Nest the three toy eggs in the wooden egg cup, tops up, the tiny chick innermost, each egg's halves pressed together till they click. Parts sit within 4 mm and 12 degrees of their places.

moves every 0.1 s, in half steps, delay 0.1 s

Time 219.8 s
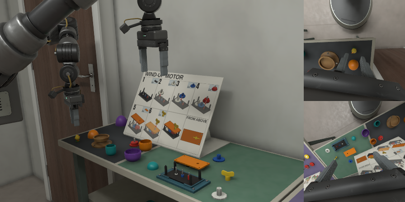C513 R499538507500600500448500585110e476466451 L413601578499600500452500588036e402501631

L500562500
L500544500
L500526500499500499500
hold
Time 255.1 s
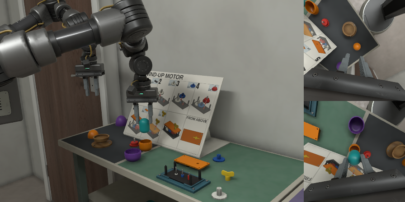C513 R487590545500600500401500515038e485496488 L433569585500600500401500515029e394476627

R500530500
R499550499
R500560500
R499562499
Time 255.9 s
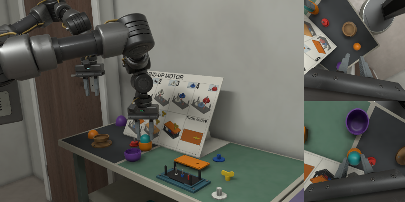C513 R487606545500600500401500515038e487507491 L433570585500600500401500515029e394477627

hold
R500500500
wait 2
R499500501500500500514 L497512503500498500509
R499498501500500500511 L494530506500498500531
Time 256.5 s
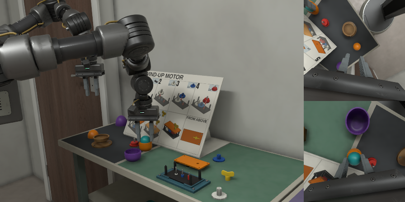C513 R487607545500600500401500515038e487508491 L433570585500600500401500515029e394476627

R500488500 L490560510500494500500
R500474497 L486586514500492500530
R507450487 L483606517500490500500
R517432472 L483616517500488500500
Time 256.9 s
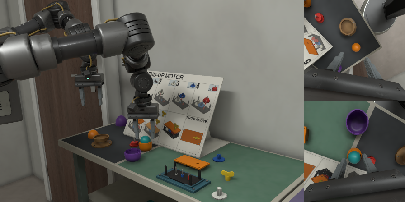C513 R487604544500600500401500515049e487507490 L431583587500600500401500511064e396484630

R532428447 L486618511
R542434429e509450425 L489614509501494499500e518584507
R546444422e508456421 L494596503e516570501
R543454427e504464428 L499574501e513556498
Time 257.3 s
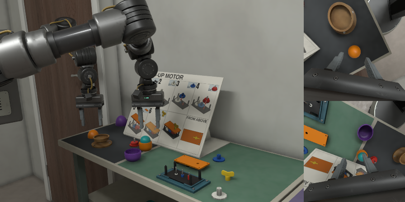C513 R494590533501600500401500515049e488497479 L428606590499600500400499505064e400502633

R531468446 L500552500e507542501
R519478466 L499538501e506532497
R508490486 L500520500e501516501
R503496494 Le501506499
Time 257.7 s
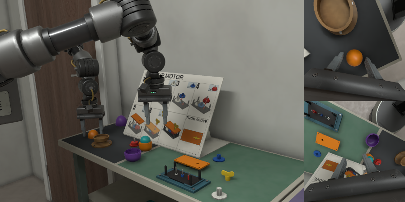C513 R499585524500600500401500515049e489492468 L428616590500600500400500505064e402511632

hold
hold
R500500500
L500500500500500500475
hold
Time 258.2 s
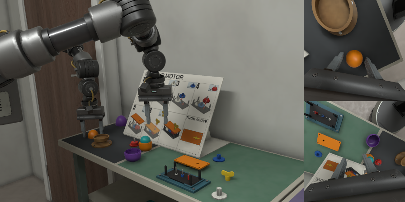C513 R499584523500600500401500515049e488492467 L428616590500600500400500505064e402512632

hold
hold
hold
hold
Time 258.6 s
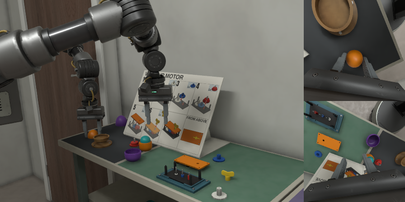C513 R499584523500600500401500515049e488492468 L428616590500600500400500505048e402512632

L500494500
L500486500
L500468500
L499446501
L506426500
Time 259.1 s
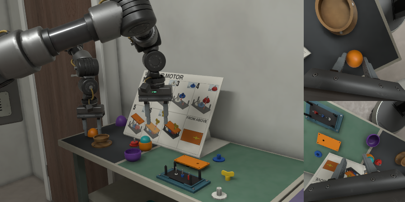C513 R500584523500600500401500515049e488492468 L428614590500600500400500505048e402510632

L517416500
L535426498
L554448499499496501500
L555474498499494501500
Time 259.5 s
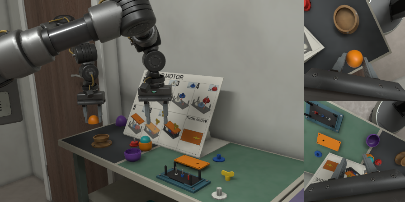C513 R499584523500600500401500515049e488492468 L432598590500600500400500505048e400498632

L542490500
L524498501501498499500
L508500500
hold
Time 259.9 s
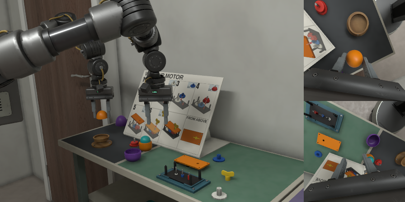C513 R500584523500600500401500515049e488492468 L440595590499600500400499502048e402497628

L500500500
hold
B500500499
B500500491
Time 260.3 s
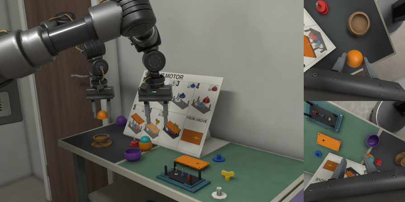C513 R499584523500600500401500515049e488492468 L441595590500600500400500502048e402497628

B500500475
R500500497 L500500497 B500500458
R501500493 B500500446
L503498494 B500500437
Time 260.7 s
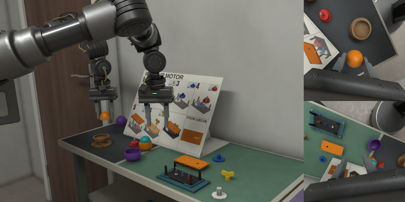C513 R500584516500600499402500520049e486492458 L444595586500600500400500507048e411497624

R500500497 B500500434
B500500436
B500500444
B500500457
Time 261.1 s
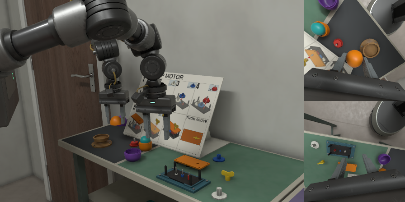C513 R499584484500600500408500540049e474492433 L459595563500600500404500528048e432497610

B500500472
hold
R500498506 L497500506
hold
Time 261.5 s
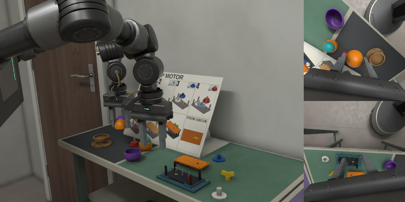C513 R496584470500600500413500548049e467492421 L464595552500600501407500537048e442497602

hold
L501500499
hold
hold
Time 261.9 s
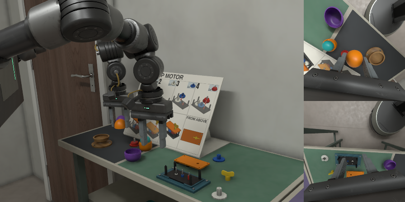C513 R497584471500600500412500548049e467492422 L464595554500600500407500536048e441497602

hold
L511500497500498500500
L525500491
L551500480500494500500
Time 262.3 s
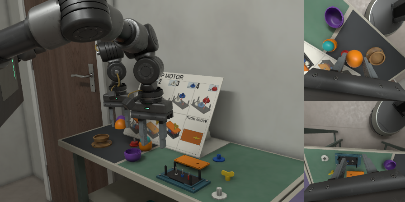C513 R496584471500600500412500548049e467492422 L465595553500600500407500536048e441497602

L572500472500490500500
L585498468500488500500
L580500470499490499500
L562500477499492499500
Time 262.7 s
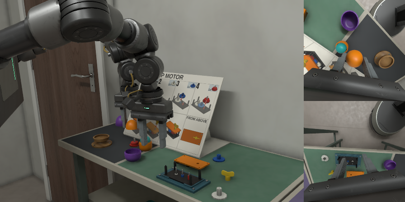C513 R497584471500600500412500548049e467492422 L477595548499600500405499530048e444499593

L542500485
L521498493
hold
hold
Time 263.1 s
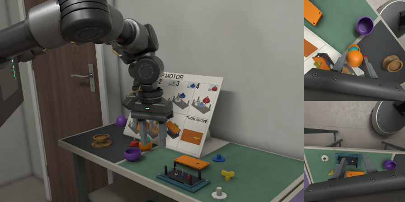C513 R497584471500600500412500548049e467492422 L486595545499600500404500527048e446501585

hold
L500512500
L500526500
L500544500
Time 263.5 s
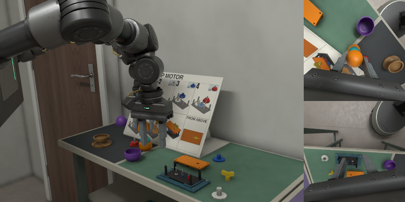C513 R497584471500600500412500548049e467492422 L487596545500600499404500527048e446501585

L501554501
L500548500
L500534500
L499522501
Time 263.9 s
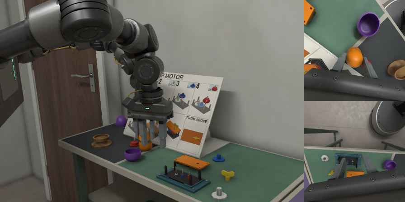C513 R497584471500600500412500548049e467492422 L487606545500600499404500527048e447508584

L499516501
L500510500
L500508500
hold
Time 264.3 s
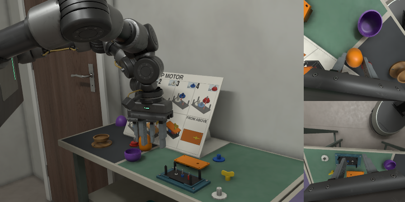C513 R496584471500600500412500548049e467492422 L487608545500600500404500527048e448510583

hold
L500494500
L500476500
L500444497
L494418489500498500500
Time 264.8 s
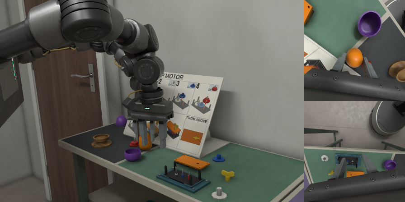C513 R497584471500600500412500548049e467492422 L487606545500600499404500527048e448509584

L478416459500496500500
L464434428500492500500
L458464411501490501500
L460484413501488501500
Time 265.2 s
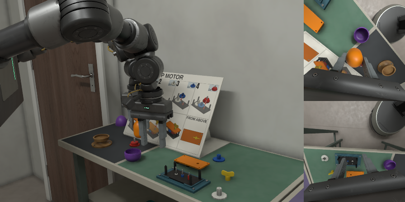C513 R496584471500600500412500548049e467492422 L482591535500600499403501523048e446499581

L468496432500490500500
L477500458500492500500
L488500480
hold
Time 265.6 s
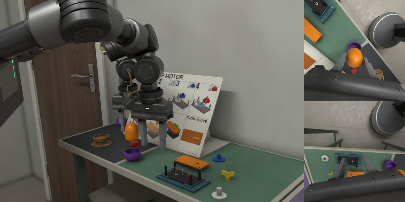C513 R497584471500600500412500548049e467492422 L477590524500600500402500518048e447499573

hold
hold
L500514500
L500528500
L500550500
